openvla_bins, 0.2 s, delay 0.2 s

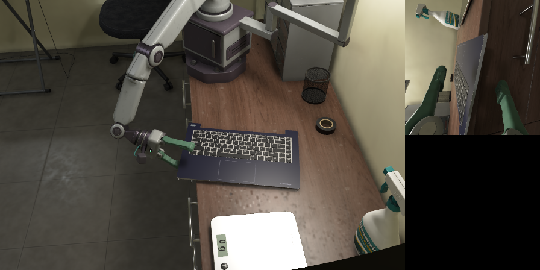R -49 68 1223, 92 38 -2, -23 60 77, 100. Camera 938, -4 -69 -72

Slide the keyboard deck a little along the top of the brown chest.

124 125 124 136 99 146 255
